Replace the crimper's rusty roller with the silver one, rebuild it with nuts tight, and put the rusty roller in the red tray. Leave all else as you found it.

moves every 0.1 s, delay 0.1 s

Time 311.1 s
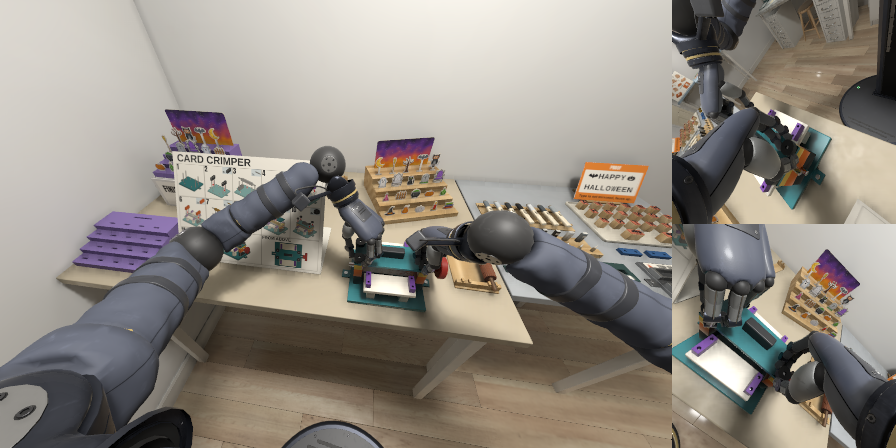C542 R550603330499600500498500600015t514532624i524559624m508565625r489543556l478542551e619578267 L514603336500600500421500562020t519472624i524433626m504440624r490457556l478458551e431584323

L499493497t497505500i500495499m501486501r500502506l501502506
L500483499i500498500m502487501r500500505l500501504
L501471500t497501501m501497501r500500503l500501503
L501463500t498503500i500498500m501499500r500500502l500500502
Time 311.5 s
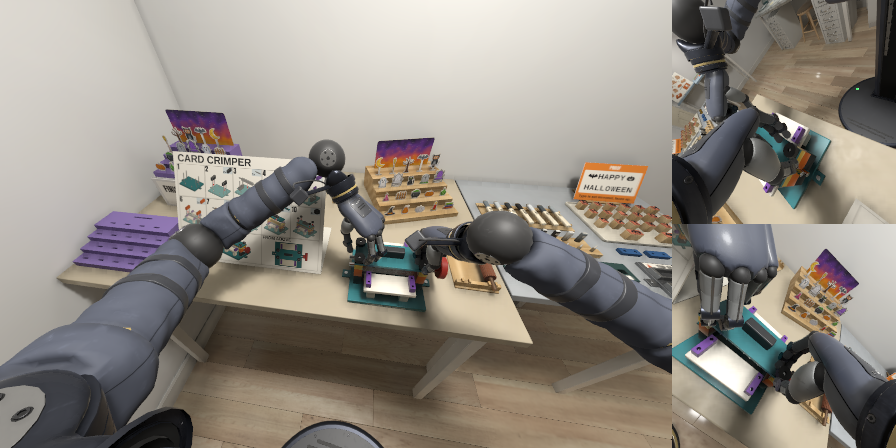C542 R550603330499600500498500600015t514532624i524559624m507565625r489543556l478542551e620578267 L513596335500600500422500562035t516477624i524428625m506425625r490459561l478460555e432580325

Rt508528488i498491496m499484493 L494464499500493500500t499511500i500489500m500492500r500500502
L485472496500483500500t500513500i500488500m500489500r500500502l501500502
L474483494500472500500t500510500r500500502
L465493493499463500500r500500502l500500502
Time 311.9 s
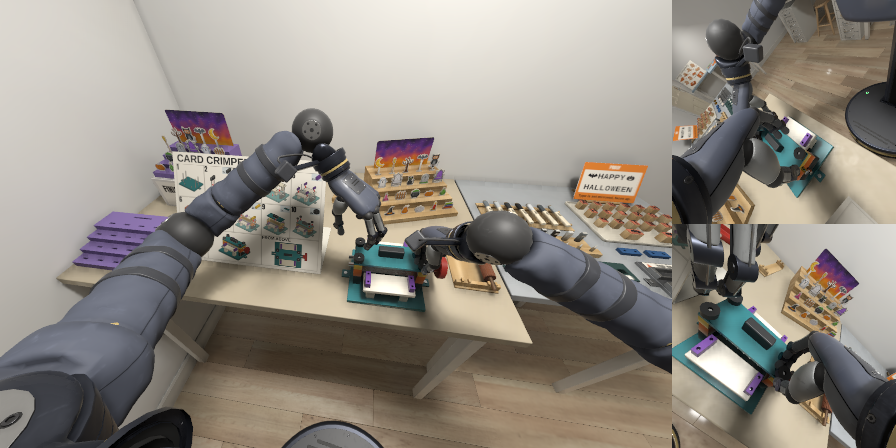C542 R550603330499600500498500600015t515532623i524559624m508565625r489543556l478542551e619578267 L506583334500600501409500542057t515489624i524417625m506417625r490459564l479461558e423576324

Rt508529487m498483492 L463498492499461500500r500500502l500500502
L466499492499463500500i500499500
L475500494500471500500r500501501
Rt509529487m498482492 L483500496500480501500
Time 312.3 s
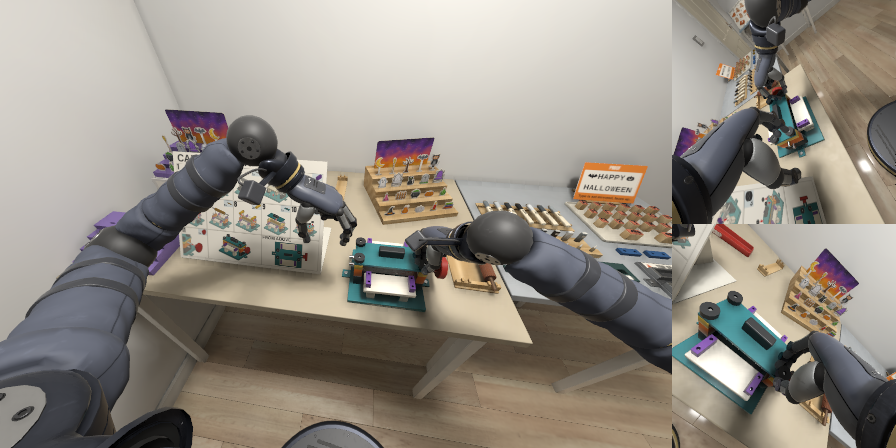C542 R550603330499600500498500600015t515533623i524559624m508566625r489543556l478542551e620578267 L492583331501600501401501489060t515491624i524416625m506416625r490459566l478461560e402575314

L491500498499488501500
hold
Rt509528488
hold
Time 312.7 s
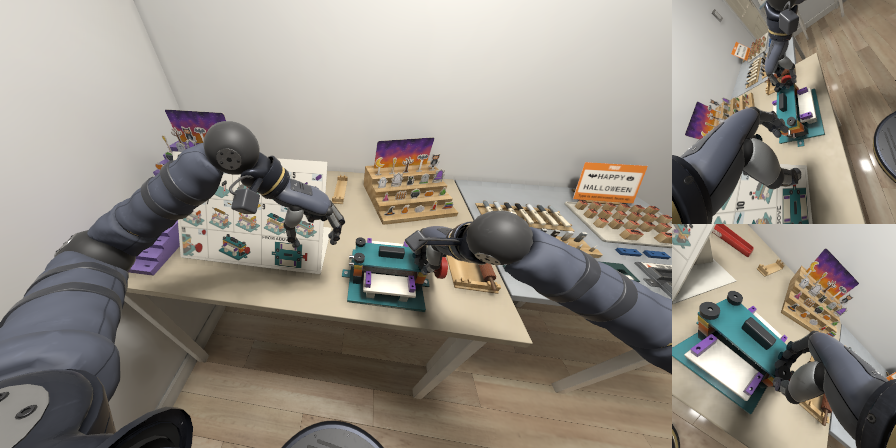C542 R550603330499600500498500600015t515532623i524559624m508565625r489543556l478542551e620578267 L489583330500600500402500479060t515491624i524416625m506416625r490460566l478461560e399574312

L501500500
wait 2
Rt508527489i497492497m497483492 L502500501
hold
L502500500
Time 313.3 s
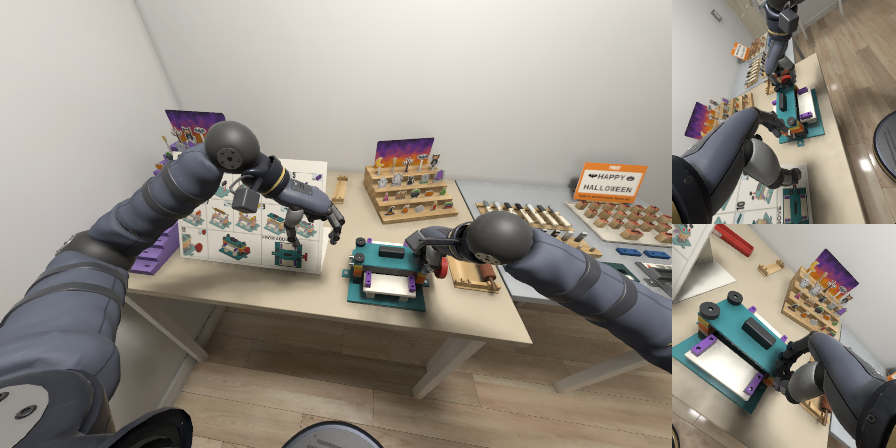C542 R550603330499600500498500600015t515532623i524559624m506565625r489543556l478542551e620578267 L489583330500600500402500479060t515491624i524416625m506416625r490460566l478461560e399574312

Rt509528488i498490497
Rt509530487i498490496m499482492
Rt506520493i499493498m500488495
R503500502t501505499i499498499m500497499
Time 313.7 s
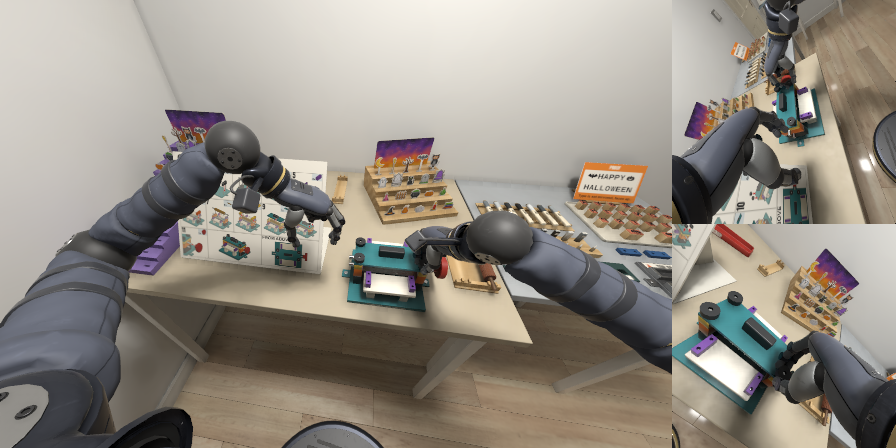C542 R550603330499600500498500600015t516533624i524559624m505565625r489543556l478542551e619578267 L489583330500600500402500479060t515491624i524416625m506416625r490460566l478461560e399574312

R502500502t499499500i500501500m500501500
R504500502t500498500i500503500m500503500
R504500501t500498499i500504500m500504500
Rt500495499i500506500m500507500r500499501l500500501
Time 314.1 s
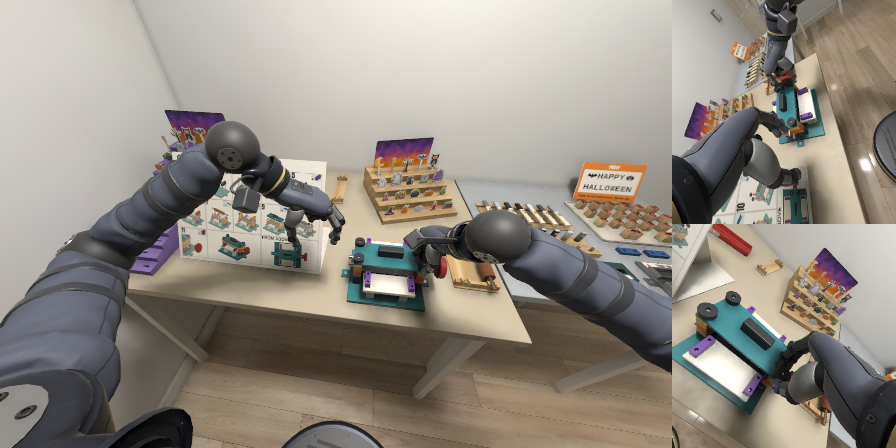C542 R550602330499600500499500600021t515529624i524563625m506566624r489543556l478542551e619578268 L489583330500600500402500479060t515491624i524416625m506416625r490460566l478461560e399574312

R503498501t500493500i500508500m500510501r500498504l500499504
R503490501i500506501m500511502r500499503l500499503
R505482502499497499500i500505501m500511502r500499506l501498505
R513477505500490499500m500501500l501500503
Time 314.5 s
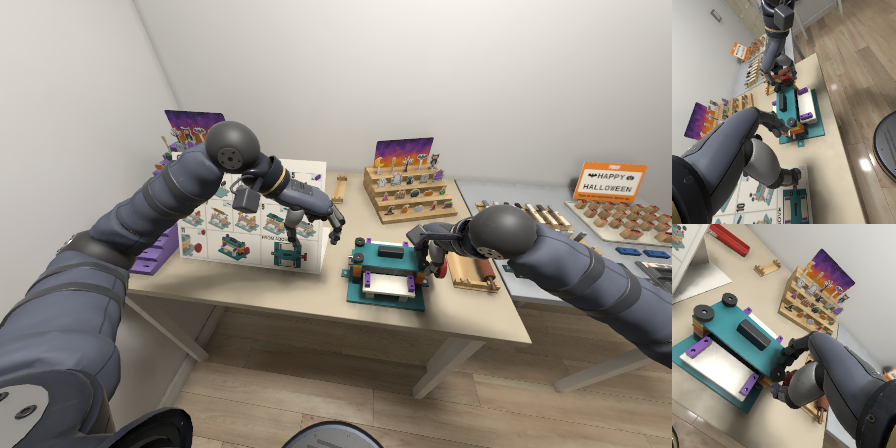C542 R551598330500600500497500600037t515522624i524571625m506577626r490542560l478540555e619576268 L489583330500600500402500479060t515491624i524416625m506416625r490460566l478461560e399574312

R524479509499482500500m500496500r500500504l500500503
R537489513499472500500m500494500r500500502l500500502e522486472
R546497517500465500500r500500502e521488470 L501500500
R548500518500464500500
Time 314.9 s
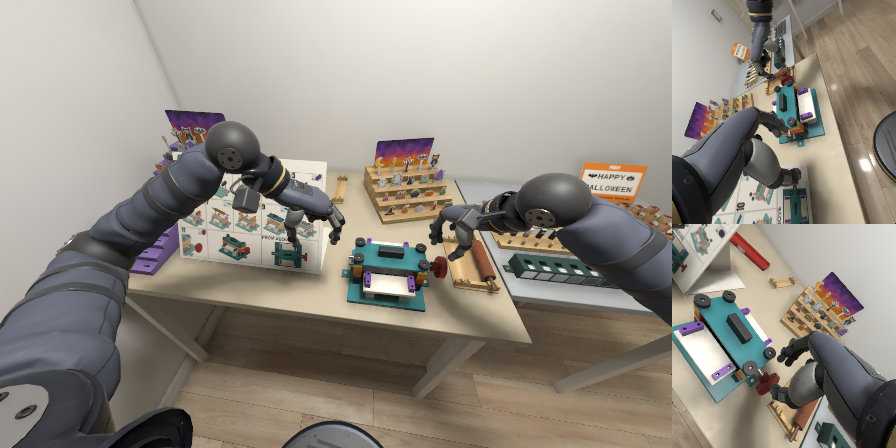C542 R566593336500600499459501591036t515522624i524572626m506573626r490541564l478540558e627570259 L489583330500600500402500479060t515491624i524416625m506416625r490460566l478461560e399574312

R547500519500464500500r500499501l501500501
R546500519501463500500
R547500519501462500500r500499501
R545501517501464500500l500499501
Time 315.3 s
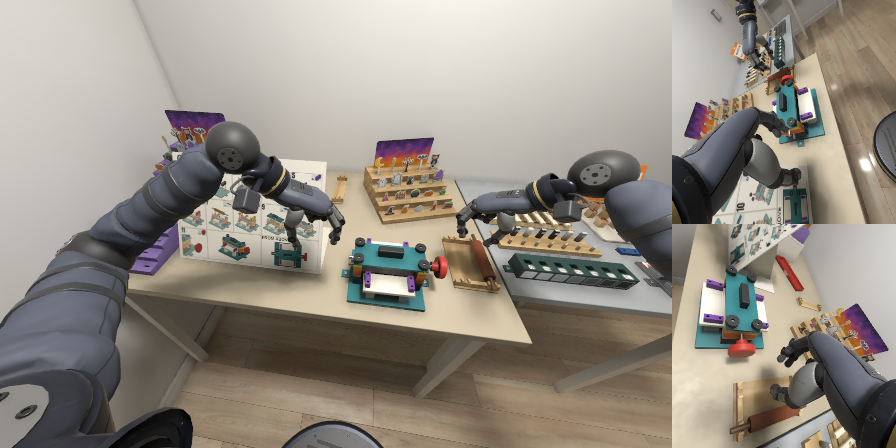C542 R587593344500600500418501557036t515522624i524572626m506572626r490540566l479540559e626570261 L489583330500600500402500479060t515491624i524416625m506416625r490460566l478461560e399574312

R539504515500466500500e481487532
R533509513500471499500e479485533
R524518509500481499500e483493523
R515528505500491499500
